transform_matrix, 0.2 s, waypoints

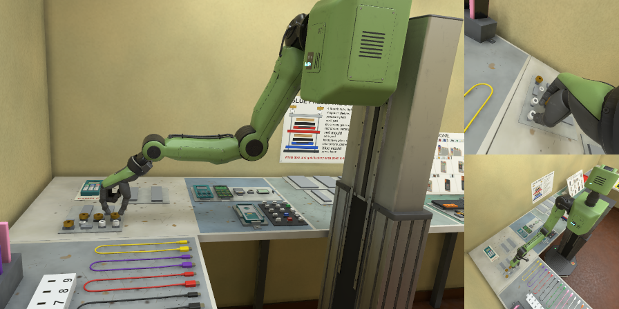R 587 -237 57, 2 0 -100, 98 -21 2, 11, tips 15 29 124, 15 65 126, 6 43 74, -10 40 66. Base. Camera 513 769 478, -25 -94 -23, -97 24 7
matrix: 0.205 0.978 0.019 0.587 0.979 -0.205 -0.004 -0.237 0.001 0.020 -1.000 0.057; gripper: 0.011; thumb: 0.015 0.029 0.124; index: 0.015 0.065 0.126; middle: 0.006 0.043 0.074; ring: -0.010 0.040 0.066
base: 0.000 0.000 0.000

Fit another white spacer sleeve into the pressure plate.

matrix: 0.207 0.978 0.019 0.586 0.978 -0.207 -0.006 -0.237 -0.002 0.020 -1.000 0.049; thumb: 0.015 0.028 0.125
